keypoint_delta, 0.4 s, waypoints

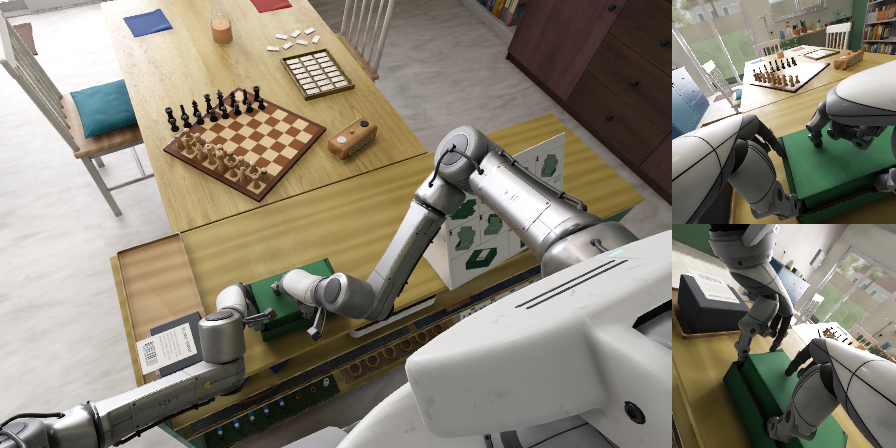R -48 943 429, -8 99 6, -79 -10 61, 43, tips 12 14 134, 15 97 135, 7 48 69, -11 46 61. L -133 952 417, 31 94 14, 46 -2 -89, 38, tips 12 -12 133, 17 -86 135, 7 -47 75, -11 -44 66. Base. Camera 1779, 5 82 58, 100 -6 0

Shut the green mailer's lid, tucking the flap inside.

R506486480522497485509506494t499491500i501499501m500499511r500498509 L501510499492501514506501487t500496501i499501501m500500500r500500501 B500500500
